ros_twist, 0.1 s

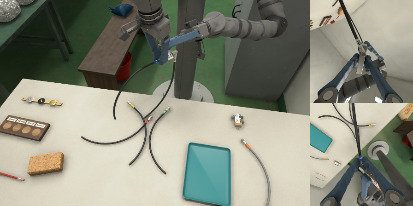R 661 -76 267, -13 11 -98, -65 -76 0, 10. L 614 -65 285, 75 -65 14, 47 66 59, 16. Camera 1228 13 753, -61 -13 -78, -16 99 -4

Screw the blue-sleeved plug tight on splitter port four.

right_twist: {linear: {x: 0.000, y: 0.000, z: 0.000}, angular: {x: 0.00, y: 0.00, z: 0.00}}
right_gripper: {position: 0.025}
left_twist: {linear: {x: 0.000, y: 0.000, z: 0.000}, angular: {x: 0.00, y: 0.00, z: 0.00}}
left_gripper: {position: 0.000}
